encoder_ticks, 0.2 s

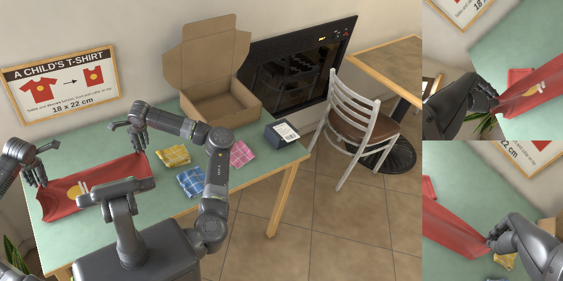R joints 108 39 -86 85 82 -87 47, 578 -193 146, -30 -1 -95, 95 -1 -30, 0, tips 15 38 125, 21 50 126, 4 50 125, -13 47 122, -28 49 110. L joints 100 35 -74 85 75 -94 48, 577 169 146, -30 -1 -95, -95 -1 30, 0, tips 15 -39 125, 22 -52 126, 4 -52 125, -13 -47 122, -27 -49 110. Torso joints 193. Base. Camera -365 57 1157, 60 -38 -71, -50 -87 4
3273,2487,1070,3018,2978,1057,2579,0,15,38,125,21,50,126,4,50,125,-13,47,122,-28,49,110,3187,2446,1203,3017,2900,982,2595,0,15,-39,125,22,-52,126,4,-52,125,-13,-47,122,-27,-49,110,193,0,0,2048

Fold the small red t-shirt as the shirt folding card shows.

3302,2531,1067,3113,2969,1062,2631,0,17,57,118,20,40,122,5,46,123,-13,47,122,-28,49,110,3208,2484,1203,3106,2902,978,2646,0,17,-61,117,20,-39,121,4,-47,123,-13,-47,122,-27,-49,110,192,0,0,2048
